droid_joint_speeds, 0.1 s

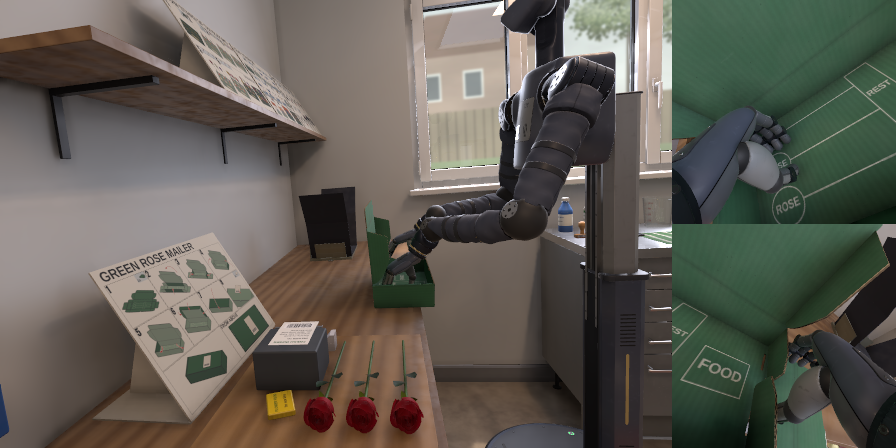R joints -5 30 -20 102 -7 -48 46, 486 -273 42, 19 -3 -98, 97 -15 19, 71, tips 15 4 125, 20 90 125, 4 89 125, -12 90 121, -28 92 108. L joints 27 19 -66 87 0 -64 69, 493 32 18, -1 -5 -100, -100 1 1, 29, tips 15 -25 124, 21 -71 126, 4 -68 125, -13 -70 122, -27 -72 109. Torso joints 902. Base. Camera 498 1214 393, 15 -98 -13, -99 -14 -8

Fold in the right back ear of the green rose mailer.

[-0.03, -0.76, 0.08, -0.05, -1.01, -0.41, 0.42, 0.27, 0.000, 0.000, 0.000, 0.000, 0.000, 0.000, 0.000, 0.000, 0.000, 0.000, 0.000, 0.000, 0.000, 0.000, 0.000, 0.00, 0.01, 0.00, 0.01, 0.00, 0.00, 0.00, 0.64, 0.001, 0.010, 0.003, 0.000, 0.000, 0.000, -0.005, -0.011, 0.000, 0.000, 0.000, 0.000, 0.000, 0.000, 0.000, -0.001, 0.000, 0.000, 0.00]
